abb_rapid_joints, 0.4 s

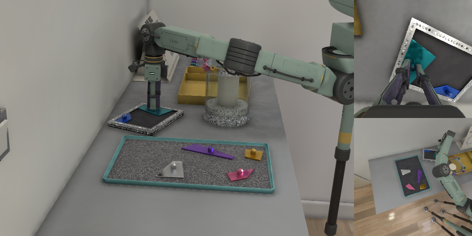R joints -14 108 96 74 71 90 -44, 779 -244 38, 0 0 -100, 27 96 0, 13. Torso joints 604. Base. Camera 1052 1535 661, -18 -92 -35, -98 19 2
MoveAbsJ [-14.0,108.4,95.6,74.3,70.9,89.7,-43.7], vmax, fine, tool0;
g_MoveTo 13.1;
Set_torso [604.5];
Set_base [0.0,0.0,0.0];

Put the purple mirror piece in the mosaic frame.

MoveAbsJ [-14.0,108.3,95.6,74.4,71.0,89.7,-43.8], vmax, fine, tool0;
g_MoveTo 25.9;
Set_base [0.1,-0.1,0.0];
